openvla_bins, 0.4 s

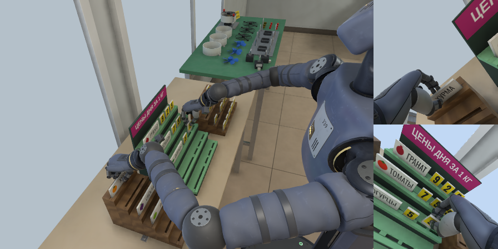R 11 -7 1169, -6 74 67, -93 -28 22, 1, tips 15 38 124, 24 54 125, 6 53 125, -10 41 59, -21 40 53. L -237 185 909, -22 76 61, 91 39 -16, 18, tips 15 -30 124, 23 -63 125, 6 -63 125, -10 -40 66, -21 -40 59. Base. Camera 1729, -4 -76 -64

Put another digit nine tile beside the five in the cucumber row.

126 137 129 128 128 128 0 128 128 128 128 128 128 128 128 128 128 128 127 128 129 127 128 128 128 128 128 128 48 128 128 128 128 128 128 128 128 128 128 128 128 128 128 128 128 128 128
